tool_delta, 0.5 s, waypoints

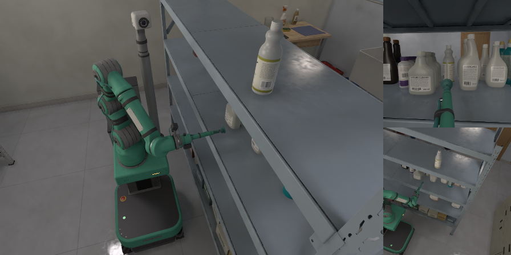R 140 703 753, 95 0 32, 31 -16 -94, 40. Camera 776, -1 67 74, 100 1 0

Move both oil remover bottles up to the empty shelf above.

R501503597496499500500
